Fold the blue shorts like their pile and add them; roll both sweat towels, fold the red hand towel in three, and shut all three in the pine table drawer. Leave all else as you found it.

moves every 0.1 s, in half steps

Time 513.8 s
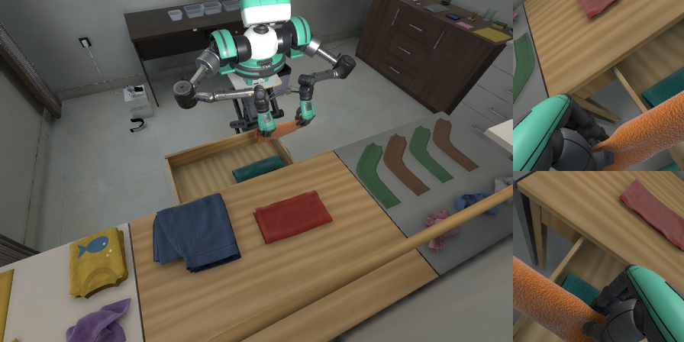C553 R516713471496595530539529413008t516526625i521550625m503548626r487548622l472549609e421663478 L556714489480595523462471588007t516474625i521452625m503452626r488453622l472451609e619674556

B480452500
B480451500
B480452500
B481455500
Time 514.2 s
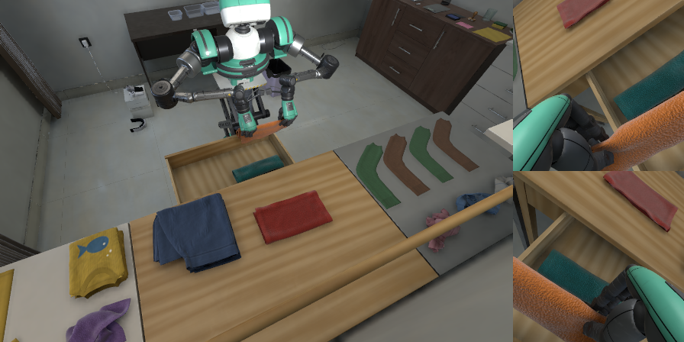C553 R493713470497595530539529413008t516526625i521550625m503548626r487548622l472549609e399663478 L534714488481595523462471588008t516474625i521452625m503452626r488453622l472451609e597674556

B483460500
B485465500
B488471500
B491477500
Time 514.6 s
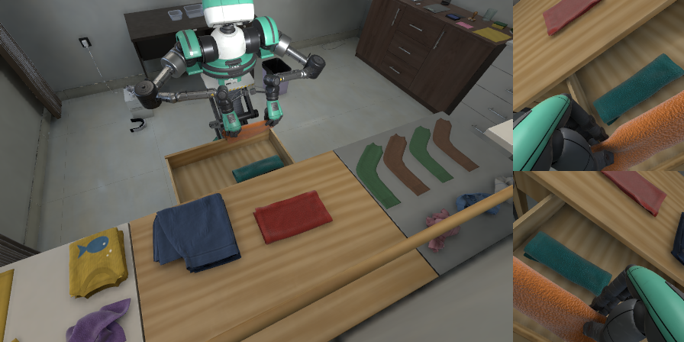C553 R476713470497595530539529413008t516526625i521550625m503548626r487548622l472549609e382663478 L517714488481595523462471588008t516474625i521452625m503452626r488453622l472451609e580674556

B494485500
hold
hold
hold
